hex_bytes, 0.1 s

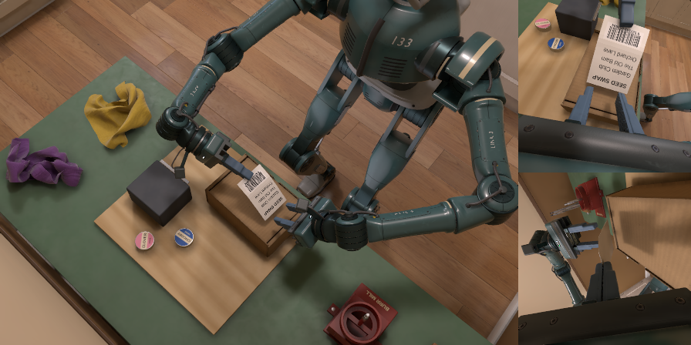R -7 1106 567, 82 40 -42, -29 91 29, 0. L 85 1144 483, -59 67 46, 62 0 78, 36. Base. Camera 1290, 2 89 46, 100 -2 0

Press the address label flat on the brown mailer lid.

80585F8127FE7F37FAFF381D80C85E800800800AC3800800800
